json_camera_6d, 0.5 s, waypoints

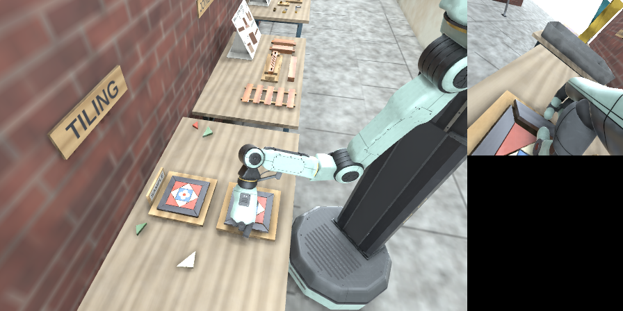R 48 249 946, 0 67 74, -22 72 -66, 8, tips 22 36 130, 24 72 131, 8 54 76, -13 52 68. Base. Camera 894, 0 -68 -74
{"arm": {"position": [0.048, 0.249, 0.946], "rotation": [0.976, 0.161, -0.147, -0.218, 0.721, -0.658], "gripper": 0.008, "thumb": [0.022, 0.036, 0.130], "index": [0.024, 0.072, 0.131], "middle": [0.008, 0.054, 0.076], "ring": [-0.013, 0.052, 0.068]}, "base": [0.000, 0.000, 0.000]}

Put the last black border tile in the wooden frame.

{"arm": {"position": [0.050, 0.247, 0.956], "rotation": [0.976, 0.162, -0.147, -0.219, 0.720, -0.658], "gripper": 0.000, "thumb": [0.024, 0.048, 0.124], "index": [0.026, 0.061, 0.124], "middle": [0.008, 0.054, 0.076], "ring": [-0.013, 0.052, 0.068]}, "base": [-0.001, 0.000, 0.000]}
